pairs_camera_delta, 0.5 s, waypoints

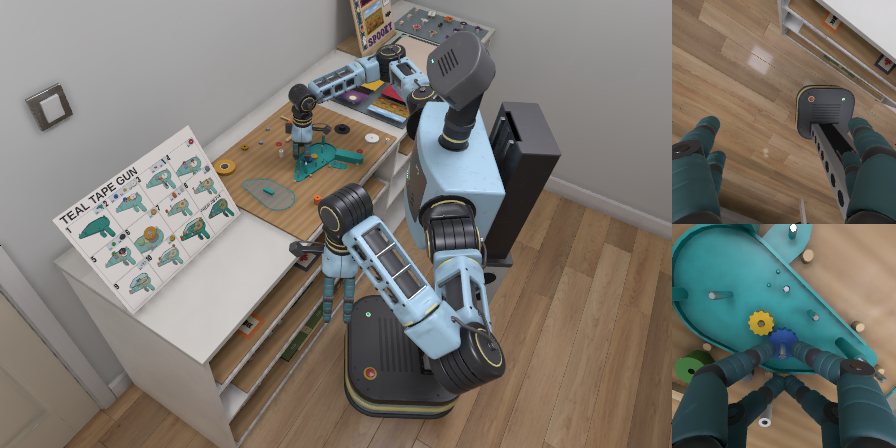R -113 -228 1570, -6 66 75, -3 75 -66, 12, tips 18 -15 130, 19 13 130, -19 6 130, -19 -6 130. L 3 122 918, -5 66 75, 2 -75 66, 112, tips 19 66 131, 19 -66 131, -19 -66 131, -19 66 131. Base. Camera 1064, 6 -66 -75

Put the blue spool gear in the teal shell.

R: position x=+0 y=+2 z=+2 grip=+1 thumb thumb_x=+0 thumb_y=-2 thumb_z=+1 index index_x=+0 index_y=+3 index_z=+0 middle middle_x=+0 middle_y=+9 middle_z=+0 ring ring_x=+0 ring_y=-9 ring_z=+0 | L: position x=+0 y=+0 z=+0 | base forward=+0 left=+0 turn_left=+0.0
